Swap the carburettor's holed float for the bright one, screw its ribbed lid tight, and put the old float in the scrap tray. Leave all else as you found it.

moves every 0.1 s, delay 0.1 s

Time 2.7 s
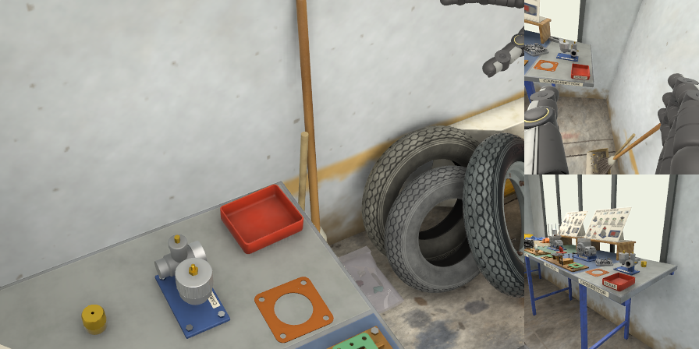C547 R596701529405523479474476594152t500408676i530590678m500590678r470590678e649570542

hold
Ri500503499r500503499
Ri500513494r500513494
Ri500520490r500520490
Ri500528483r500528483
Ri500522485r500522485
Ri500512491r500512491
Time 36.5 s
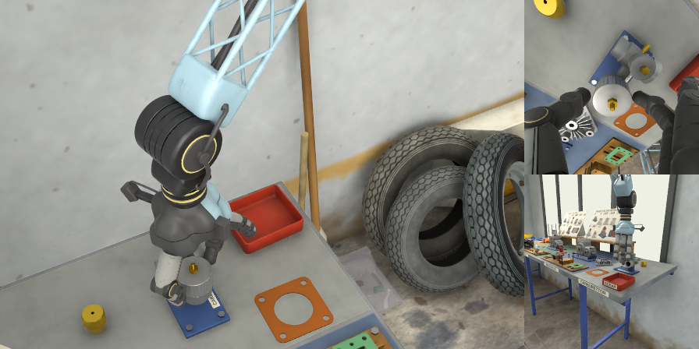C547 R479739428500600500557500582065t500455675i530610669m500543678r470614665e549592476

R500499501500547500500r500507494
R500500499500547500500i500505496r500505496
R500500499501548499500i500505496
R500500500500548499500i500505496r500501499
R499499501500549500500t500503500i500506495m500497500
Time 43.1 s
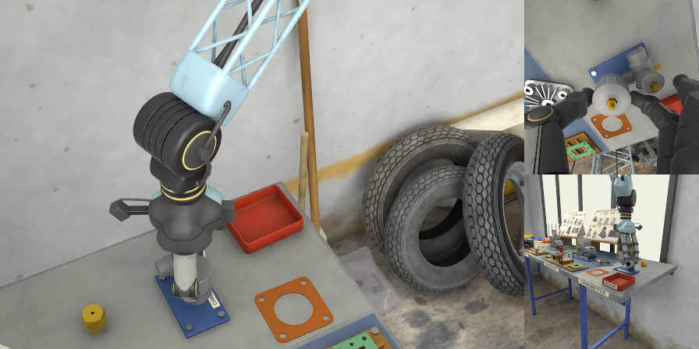C547 R479737428500600500506500600047t500464675i530596676m500534678r470599675e553600484

R500499500
R500495500
R500489500r500498501
R499481500
R495476500
R487473501
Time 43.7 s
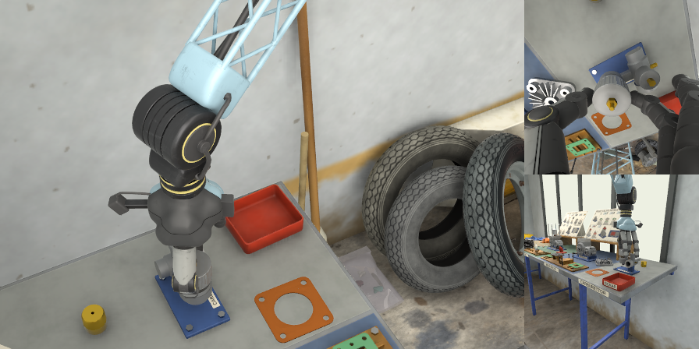C547 R479733428500600500506500600047t500464675i530595676m500534678r470595676e553597484

R477476504500501500500
R467483506500502500500
R460492511500502500500
R460502516500502500500
R464512520500503500500
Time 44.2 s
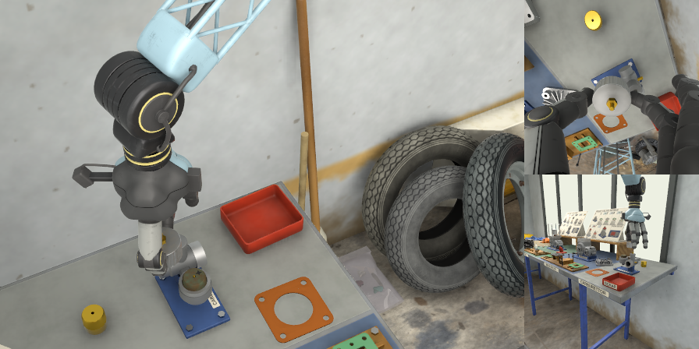C547 R467723431500600500508500600047t500464675i530595676m500534678r470594677e552596482

R472523522500503501500
R479534520500503501500
R485543516
R489546511501502501500
R493545507501502501500
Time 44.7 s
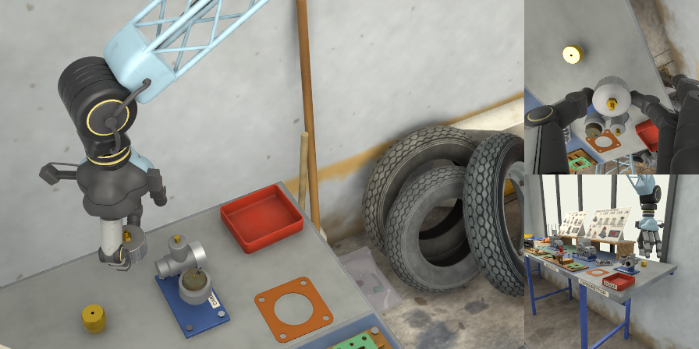C547 R454736441501600499513501599047t500464675i530595676m500534678r470594677e548612475

R496539504
R498533503
R500525501t500510498m500483496
R500517500t500501500m500498500
R500509500t500499500m500501500
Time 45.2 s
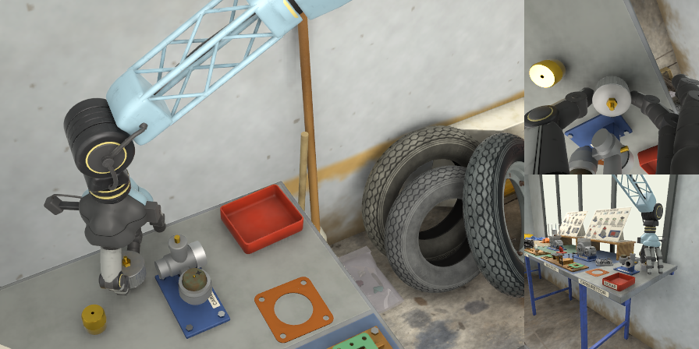C547 R452754443501600499515500599048t500464675i530595676m500535678r470594677e547628469

hold
Rt500499500
Rm500500499
Rt500496500m500504500
Rt500495500i500514492m500505500r500515492
R500497500t500495500i500519489r500522487
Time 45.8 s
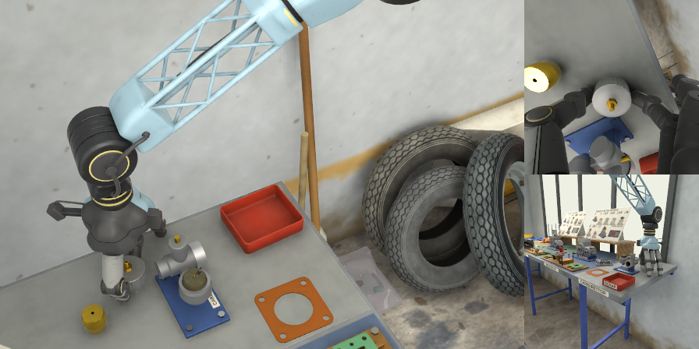C547 R451757443500600500515500599053t500461676i530595676m500538678r470594677e547629468

R500492500t500497500i500523485m500502500r500522486
R501483500t500499500i500517488r500515489
R502473499500501501500i500511492r500510492
R504463498501502504500t500503500i500507495m500497500r500507494
R509455495502503506500t500505500m500495500
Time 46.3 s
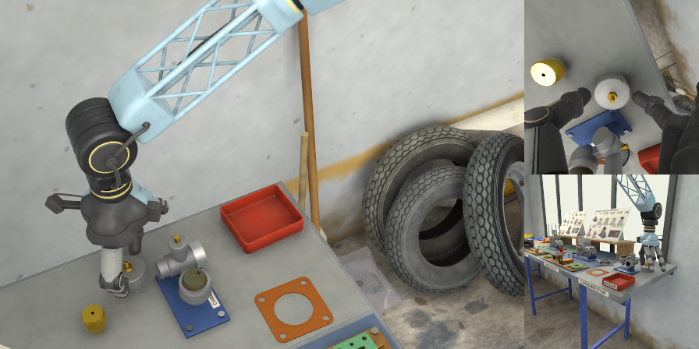C547 R452751443500600500515500599061t500457676i530622660m500541678r470620661e548624471

R516454493503504509500
R522460489503505511500t500505500m500495500
R527469487504505512500i500501499m500495500
R530478484504505512500t500510498i500498501m500484497r500495504
R532486484504505511500t500501500i500502498m500499500r500501500e505460499
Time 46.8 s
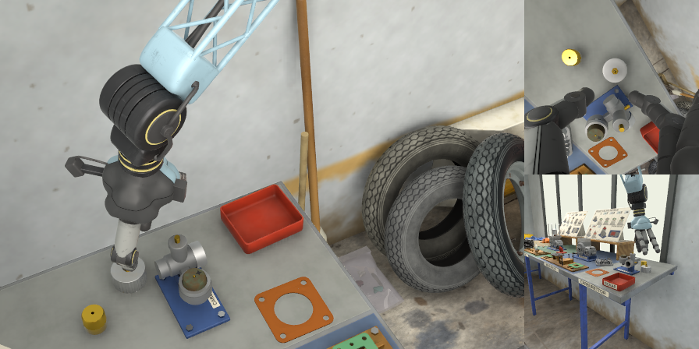C547 R459731439483598507522497597049t500462676i530623659m500535678r470624657e551595481

R535493482504506511500i500504496e505479503
R537498482505506511500i500503497e503489502
R535501481505505511500i500505496e499494496
R528503484504504508500e496494490
R518503490502503505500i500505496e495493487
